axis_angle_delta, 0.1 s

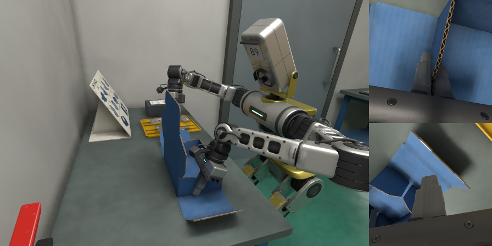R 438 -147 916, 9 27 -96, -57 -77 -28, 0. L 460 211 820, 42 -1 -91, -3 -100 0, 2. Base. Camera 661 690 1269, -29 -87 -39, -95 30 3

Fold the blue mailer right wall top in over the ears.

right position: 0.0 -2.9 -0.9; rotation: 0.21 -0.21 0.96 14.6
left position: 0.0 0.0 -1.2; rotation: 0.58 0.69 0.43 0.2; gripper: 0.0
base: 0.0 0.0 0.0
